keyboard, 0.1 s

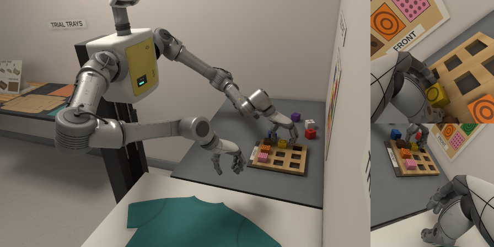R 83 616 785, -2 100 1, 96 1 27, 38, tips 14 24 134, 25 78 136, 7 78 136, -11 79 131. L 368 702 1055, 3 100 -1, -92 3 39, 49, tips 13 -18 134, 25 -84 135, 7 -84 135, -11 -84 131. Base. Camera 1528, -5 47 88, 99 11 0

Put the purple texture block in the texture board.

L> r6
